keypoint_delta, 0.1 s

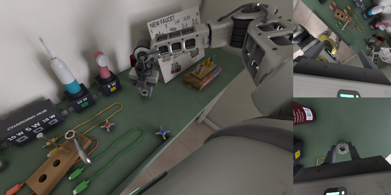R -10 417 374, 1 100 -1, 96 -1 -26, 39. L -172 -62 77, 0 100 0, 28 0 96, 110. Base. Head -30 50. Camera 466, 0 77 64, 100 0 0

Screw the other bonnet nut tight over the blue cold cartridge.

R527461515509500492491500508 L500500500 B500500500
